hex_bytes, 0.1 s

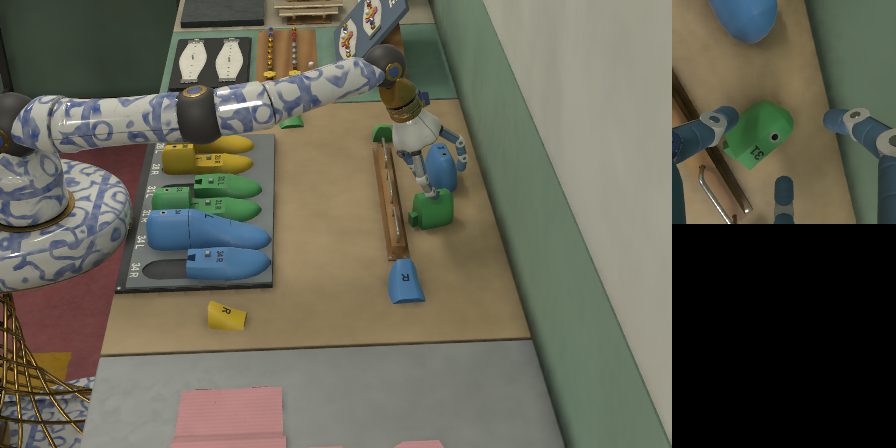R 170 984 1606, 40 92 5, 65 -24 -72, 78, tips 0 -50 147, 39 22 147, -40 23 147. Base. Camera 1078, -1 56 83, 100 2 0

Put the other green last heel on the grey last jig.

7FF8028057FD7F57EF7FF80080F800800800800800800800800800800
